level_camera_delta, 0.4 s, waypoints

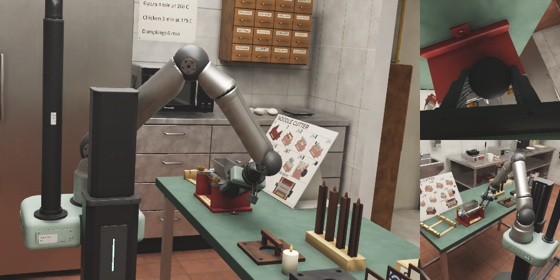R 100 479 1707, -42 60 69, -91 -26 -32, 51. Camera 1407, 1 18 98, 100 -7 0

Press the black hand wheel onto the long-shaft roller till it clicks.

R497500509500500500490
